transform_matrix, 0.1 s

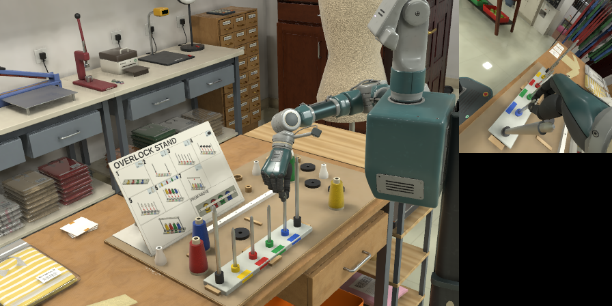R 393 -88 159, -13 3 -99, 3 100 3, 0, tips 16 37 124, 16 57 125, 7 45 63, -10 42 56, -22 42 51. Base. Camera -174 1250 941, 44 -80 -40, -89 -46 -6
matrix: -0.991 0.026 -0.129 0.393 0.022 0.999 0.035 -0.088 0.130 0.032 -0.991 0.159; gripper: 0.000; thumb: 0.016 0.037 0.124; index: 0.016 0.057 0.125; middle: 0.007 0.045 0.063; ring: -0.010 0.042 0.056; little: -0.022 0.042 0.051
base: 0.000 0.000 0.000

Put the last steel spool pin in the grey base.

matrix: -0.991 0.026 -0.129 0.392 0.022 0.999 0.035 -0.089 0.130 0.032 -0.991 0.158; thumb: 0.017 0.050 0.119; index: 0.018 0.043 0.120; ring: -0.010 0.042 0.057
